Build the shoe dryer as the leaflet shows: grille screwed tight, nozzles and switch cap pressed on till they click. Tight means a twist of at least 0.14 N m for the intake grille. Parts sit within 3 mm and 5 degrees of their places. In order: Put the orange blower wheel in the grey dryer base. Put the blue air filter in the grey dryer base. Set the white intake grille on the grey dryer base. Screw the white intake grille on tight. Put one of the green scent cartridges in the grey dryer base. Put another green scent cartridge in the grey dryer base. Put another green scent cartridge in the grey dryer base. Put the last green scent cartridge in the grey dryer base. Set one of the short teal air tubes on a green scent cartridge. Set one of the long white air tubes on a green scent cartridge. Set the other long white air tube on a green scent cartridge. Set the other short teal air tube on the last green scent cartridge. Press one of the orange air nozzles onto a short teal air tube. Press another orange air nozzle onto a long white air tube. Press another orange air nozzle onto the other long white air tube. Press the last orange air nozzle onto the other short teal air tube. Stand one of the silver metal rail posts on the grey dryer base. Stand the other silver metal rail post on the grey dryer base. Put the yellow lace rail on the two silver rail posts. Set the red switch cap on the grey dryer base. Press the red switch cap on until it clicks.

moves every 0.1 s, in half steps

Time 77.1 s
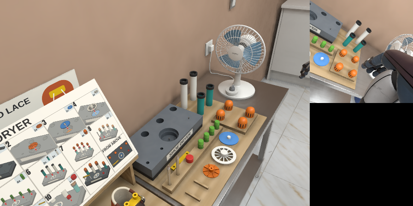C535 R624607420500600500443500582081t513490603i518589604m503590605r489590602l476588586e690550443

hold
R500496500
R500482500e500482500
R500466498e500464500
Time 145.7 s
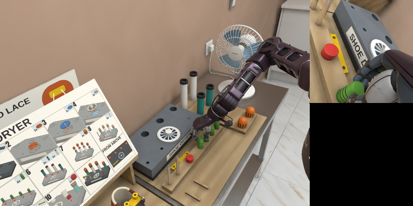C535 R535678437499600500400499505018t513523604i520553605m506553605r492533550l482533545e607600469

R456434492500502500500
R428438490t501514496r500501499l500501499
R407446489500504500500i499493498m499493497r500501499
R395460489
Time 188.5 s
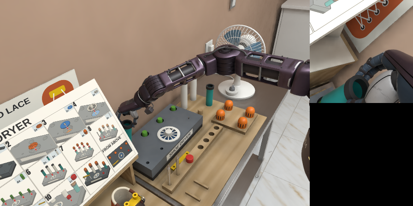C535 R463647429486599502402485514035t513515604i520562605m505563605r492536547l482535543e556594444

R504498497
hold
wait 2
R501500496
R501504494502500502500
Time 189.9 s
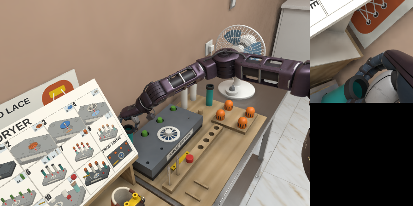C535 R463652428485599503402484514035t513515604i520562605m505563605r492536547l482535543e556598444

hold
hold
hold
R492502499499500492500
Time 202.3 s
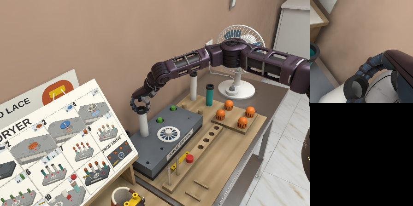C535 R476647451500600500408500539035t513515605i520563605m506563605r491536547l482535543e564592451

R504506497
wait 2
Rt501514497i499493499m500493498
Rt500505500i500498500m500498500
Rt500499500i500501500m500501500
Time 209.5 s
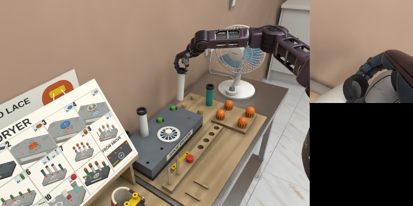C535 R521634506495600506436492576035t513515605i520563605m505562605r492535548l482535543e605589469

R447478411503480504500e481486497
R446482409503480504500
R446486409503480504500
R447490411503480504500
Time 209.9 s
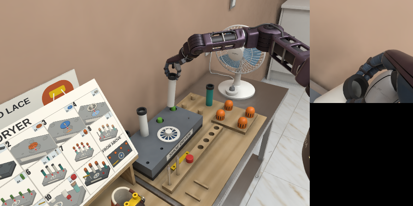C535 R509631486491599507425489565035t513515605i520563605m505562605r491536547l481535543e600587468

R447490413503482504500
R449494414505482503500e462490489
R454502422505484503500e464494489
R470514450503488504500e477502493
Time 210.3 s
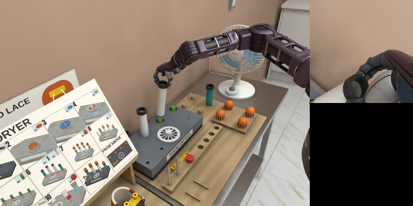C535 R498630470488599509418485555035t513515605i520563605m505562605r491536547l481535543e591585466

R489528479
R501520496
hold
hold
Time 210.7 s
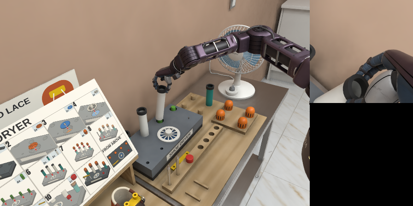C535 R498634469487599508417485554035t513515605i520563605m505562605r491536547l481535543e589587465

hold
R502500498502500500500
R502504498504502497500
R500512498504502497500t500519495m499491497
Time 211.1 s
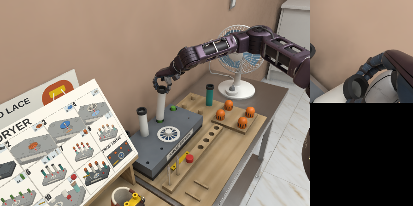C535 R498635469489599510418485555035t513515605i520563605m505562605r491536547l481535543e589587465

R498520498
R500520498
R502516498
R503508495
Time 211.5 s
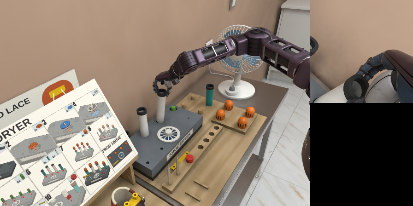C535 R498639469489599511418485555035t512516604i520563605m505562605r491536547l481535543e588589465

R505504493
R505504493
R504506497
R502504498
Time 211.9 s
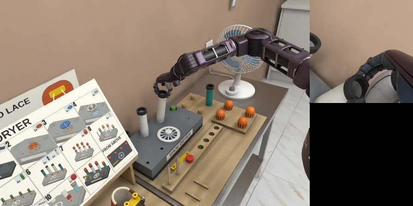C535 R498641469489599511418485555035t512516604i520563605m504562605r491536547l481535543e589589465

hold
hold
R489500506495500493500
R478504513492500485500
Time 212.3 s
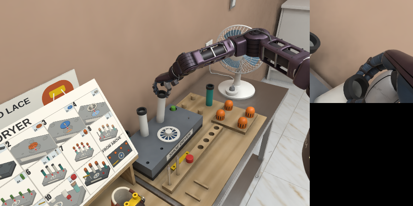C535 R497641470492599508417489555035t512516604i520563605m504562605r491536547l481535543e587589465

R472510514489498483500
R474516514490498485500
R487524508495500491500
R498528500
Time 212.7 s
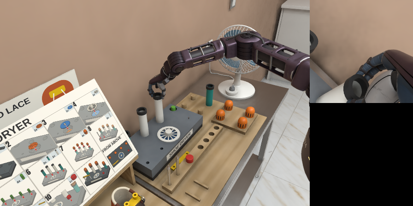C535 R493645472501600502416500555035t512516604i520563605m504562605r491536547l481535543e579590461

R502518498500500500500
hold
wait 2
Rt501509499i500496500m500495499
Rt500500501i500499500m500499500
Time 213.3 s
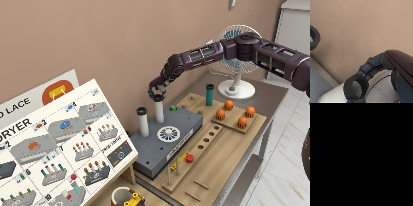C535 R493647472501600502416500555035t512515604i520563605m504562605r491536547l481535543e579591461

Rt500498500i500502500m500502500
Rt500497500i500504500m500504500
Rt500496499i500506500m500506500r500500501l500500501
Rr501497503l501498504
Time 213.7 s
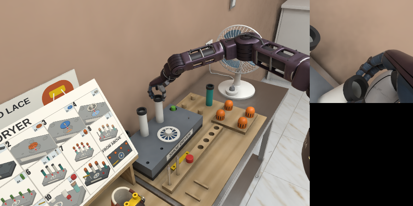C535 R493647472501600502416500555043t512512604i520567605m505566605r491536547l481536543e579591461

Rt500498500i500502500m501503500r500498505l500499503
Rr500499503l501498504
Rr500500502l500499503
Rr500500502
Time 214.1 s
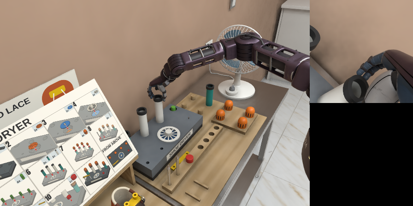C535 R493647472501600502416500555047t512509604i520569605m505569605r491534552l482533548e579591461

hold
R501500496r500500502l501500501
R501488496r500500502l501500501
R502466498e506482501
R518460510500504500500t500498500i500502500m500503500r500500502l500500501e521476507
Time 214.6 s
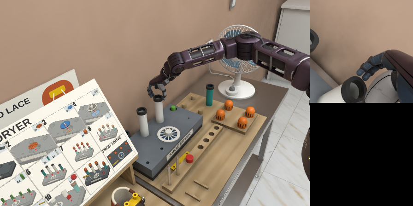C535 R493644472501600502416500555047t512509604i520569605m505569605r492534554l482533550e579590461

R547474530500512500500r500500501
R572494548500518500500i500502500m500502500
R585512558500520500500
R590520562500522500500
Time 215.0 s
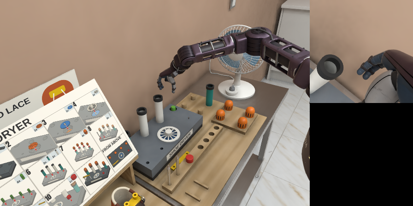C535 R504642480501600502422500563051t512508604i520571605m506572605r492534555l482533550e591589466

R590522560498522500500
R590524560498522500500
R588524560500522500500
R588522560500522500500
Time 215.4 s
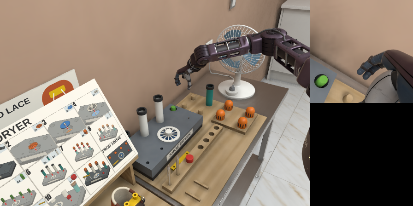C535 R525648496501600501435500576051t512508604i520571605m506572605r492534555l482533550e607592469

R588522562500522500500
R588522560500522500500
R590524562500524500500
R590524562500524500500
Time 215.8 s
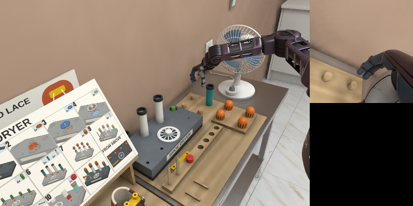C535 R544653510501600500449500586051t512508604i520571605m506572605r492534555l482533550e620595469

R586522560500522500500
R570524548500516500500
R545530530500512500500
R522526513
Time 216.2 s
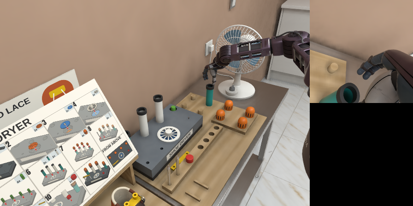C535 R559659520500600500460500592051t512508604i520571605m506572605r492534555l482533550e627596468

R505512503
hold
hold
hold
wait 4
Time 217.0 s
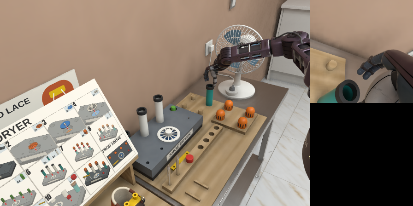C535 R560661521500600500461500592051t512508604i520571605m506572605r492534555l482533550e626597468

R498514498
R498528498500500502500t500503500i500496500m500496500
R500530498t501505500i500498500m500497500
R500526498t500503500i500497500m500497500
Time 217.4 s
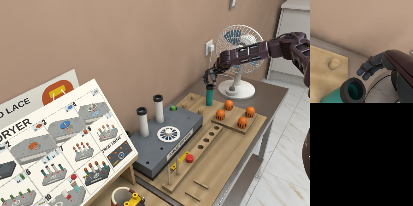C535 R560666521500600500461500592047t512510604i520569605m505569605r492534555l482533550e625597469

R499516496t501507500i500497500m500497500l500500499
Rt500499500i500499500m500499500l501500500
Rt500499500
Rt500504500i500495500m500495500
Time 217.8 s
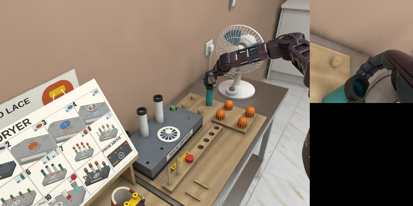C535 R560668521500600500461500592043t513512605i520567605m505567606r492534555l482533550e624598469

Rt500505500
Ri500495500m500495500
Rt500501500i500499500m500499500
Rt500509499i500497500m500496499r500500499l500500499
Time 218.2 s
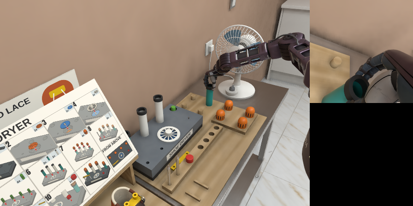C535 R560668521499600500461500592038t513513605i520564606m505564606r492534555l483533550e624598469

Rt501516497i499493499m500493498r500500497l500500498
Rt501520496i499491498m500491497
Rl500500498
R500498498t501516496i499491498m499490497r500500498l501500498
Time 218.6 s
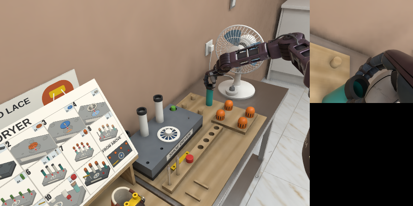C535 R560668521499600500461500592035t512515605i520562605m506563605r492534553l482533548e624598469

Rt501514497i499493499m499492498r500500498
Rr500500498l500500498
R500496498r500500498l500500498
R500480498r500500498
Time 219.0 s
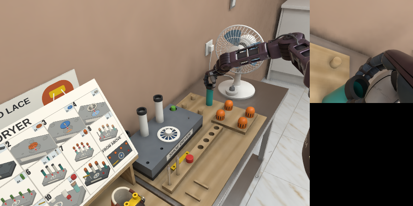C535 R560667521500600500461500592035t512515604i520563605m505563605r492533550l482533545e624598469

R499460496
R493444491502498500500r500501498l500501498
R480440485502496500500
R453448468504490501500
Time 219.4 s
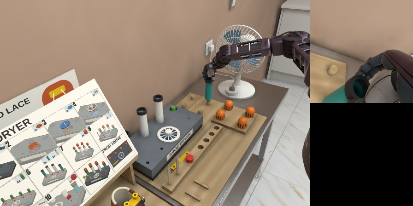C535 R556656519499600501459498591035t512515604i520563605m505563605r492534548l482534543e627596468

R428464452505482503500
R417470443507480503500
R415472442507480503500r500501499l500501499
R417472443507480505500
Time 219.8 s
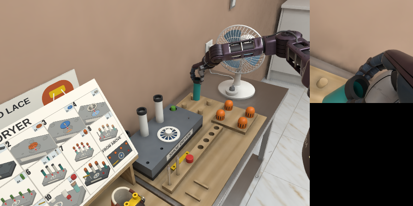C535 R539649507496600506446493584035t512515604i520563605m505563605r492535547l482535543e620595469

R417472443505478505500
R419472445505478505500
R417472443507480505500r499501500
R421478447507482505500
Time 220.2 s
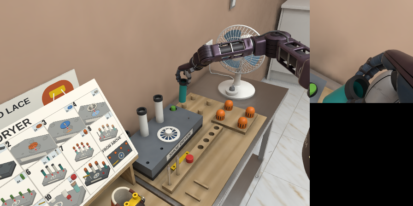C535 R521644496492599509434488574035t512515604i520563605m505563605r492535547l482535542e609595469

R428484452505482503500
R455506468502488502500
R484524486502496502500
R499520494e494496501
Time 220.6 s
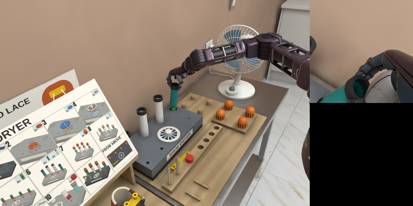C535 R513646491490599510429485569035t512515604i520563605m505563605r491536547l482535542e601596469

Re500488502
hold
R502498498
hold
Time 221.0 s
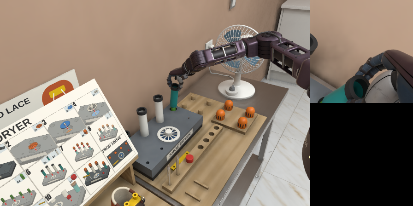C535 R513646491489599511429485569035t512515604i520563605m505563605r491536547l482535542e601594469

hold
hold
R504498499
hold
hold
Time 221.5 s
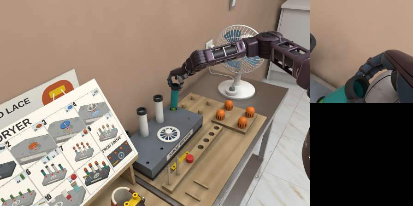C535 R513646491489599511429485569035t512515604i520563605m505563605r491536547l482535542e602594469

hold
R499500492500500502500
R497504490
R497514494500498502500
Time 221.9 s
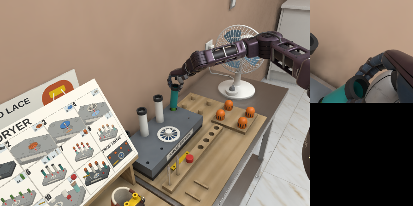C535 R513647490488599510430484569035t512515604i520563605m505563605r491536547l482535542e602595469

R498522498
R500522498
R502518498
R503510495
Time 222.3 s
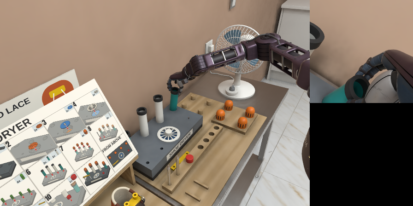C535 R512652490488599510429484569035t512515604i520563605m505563605r491536547l482535542e601596468

R503504493
R503504495
R503506495
hold
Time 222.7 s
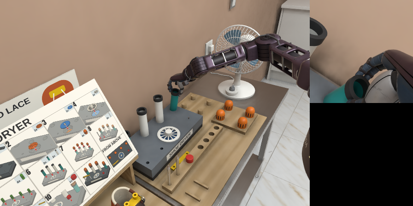C535 R513653490488599510429484569035t512515604i520563605m505563605r491536547l482535542e601597469

hold
hold
R500498498
R500498500498502498500
R495500505493500495500
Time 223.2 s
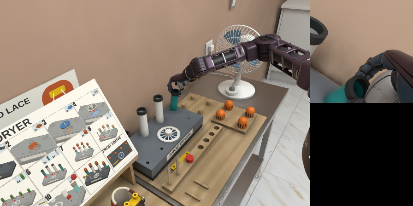C535 R513653490488599510429485569035t512515604i520563605m505563605r491536547l482535542e601597468

R487504510488500490500
R484512514488500486500
R484520512488500486500t502515497i499492498m501492498
R489526506493500491500
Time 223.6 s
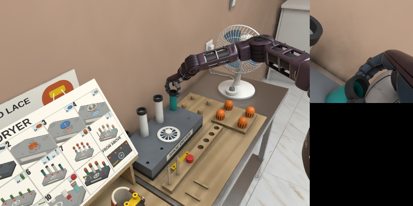C535 R510656493497600501428497570035t512515604i520562605m505563605r491536547l482535542e594597467

R496526501t502517496i499491498
R502516498500500500500t501515497i499493499
Rm500493499
Rt501514498
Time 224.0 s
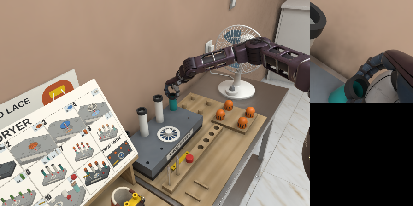C535 R509660493499600500428499570035t513515604i520563605m506563606r491536547l482535542e592598466

hold
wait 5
Rt501507499i500496499m500496499
R499498496t500500499i500499500m500499500
Rt500498500i500502500m500502500
